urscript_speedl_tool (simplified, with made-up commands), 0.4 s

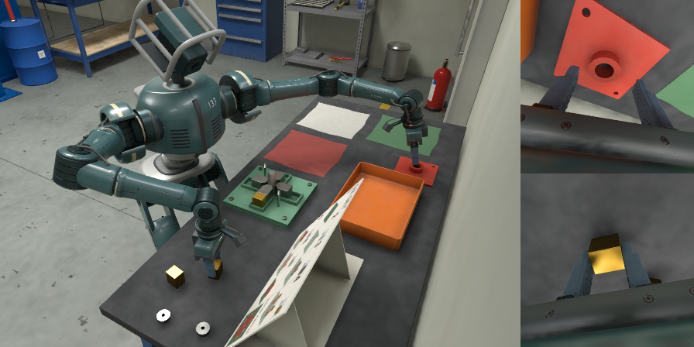R -123 787 682, 0 100 -1, -26 -1 -96, 36. L 537 750 1148, 25 97 -5, 23 -1 97, 70. Base. Camera 819, 0 58 81, 100 1 0

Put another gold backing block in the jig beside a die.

right: speedl(in_tool([0.000, 0.001, -0.012, 0.00, 0.01, -0.01]), a=5)
right: rq_move(252)
left: speedl(in_tool([0.000, 0.000, 0.000, 0.00, 0.00, 0.00]), a=5)
left: rq_move(94)
set_base([0.000, 0.000, 0.000])
